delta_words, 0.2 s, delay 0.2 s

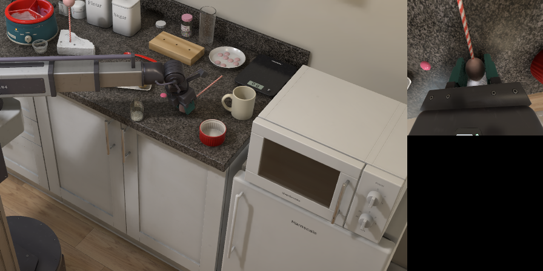R 10 1328 1593, 23 94 23, 72 0 -69, 35. Base. Camera 1359, 4 68 74, 100 -6 0

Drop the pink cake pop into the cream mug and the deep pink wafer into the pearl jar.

R right 12 up 22 tipaway 11 cw 2 tipright 11 close 1
